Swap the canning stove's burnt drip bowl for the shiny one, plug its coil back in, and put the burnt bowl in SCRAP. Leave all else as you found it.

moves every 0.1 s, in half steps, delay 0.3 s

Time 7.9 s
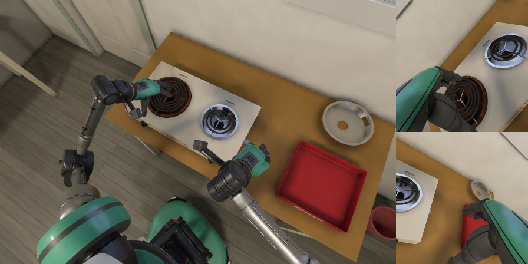C569 R524654280500600500574500567096t515488623i521606624m504606625r487607622l472604602e556621195 L450664337500600499427500432096t515512623i521394624m504394625r487393622l472396602e383672284

hold
B501500503
B503499511
B506498522
B510498534
L502500501 B513498545
B516497555
B518496563
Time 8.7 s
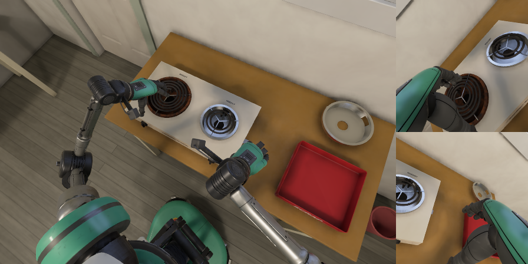C569 R521653283500600500571500570096t515488623i521606624m504606625r487607622l472604602e558621202 L445664337500600500429500429096t515512623i521394624m504394625r487393622l472396602e379672281

B520496571
B522496577
B523496582
B524496584
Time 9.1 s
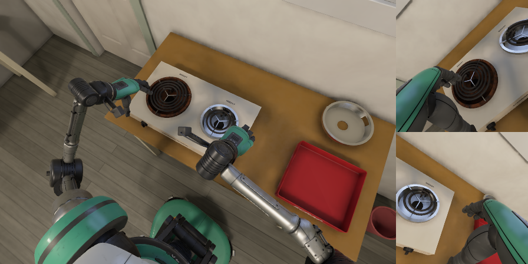C569 R511654297500600500559500581096t515488623i521606624m504606625r487607622l472604602e559621224 L428664338500600500441500419096t515512623i521394624m504394625r487393622l472396602e370672272

B524496586
B524496585
B524496583
B523496579
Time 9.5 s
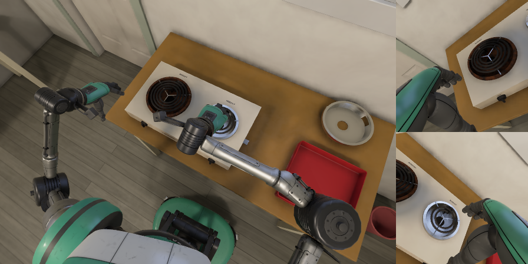C569 R495654312500600500542500591096t515488623i521606624m504606625r487607622l472604602e557621246 L405664335500600500459500409096t515512623i521394624m504394625r487393622l472396602e363672261

B521496574
B519497567
B516497558
B514497549
